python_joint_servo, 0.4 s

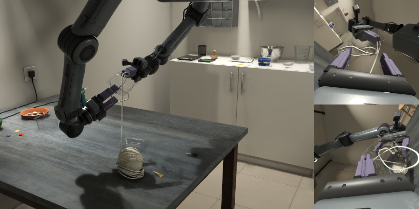R joints 40 42 -100 97 4 39 -80, 289 30 322, -10 100 0, 41 4 -91, 3. L joints 34 23 -98 42 -15 103 -112, 304 90 249, -30 -85 42, -49 52 70, 84. Torso joints 658. Base. Camera -529 1090 592, 51 -81 -29, -85 -53 -2
right.servo_j([0.691, 0.735, -1.750, 1.694, 0.066, 0.674, -1.391])
right.gripper.move(0.003)
left.servo_j([0.585, 0.400, -1.703, 0.729, -0.258, 1.797, -1.956])
left.gripper.move(0.084)
torso.move(0.658)
base.move(0.000, 0.000, 0.000)

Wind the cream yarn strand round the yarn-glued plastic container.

right.gripper.move(0.006)
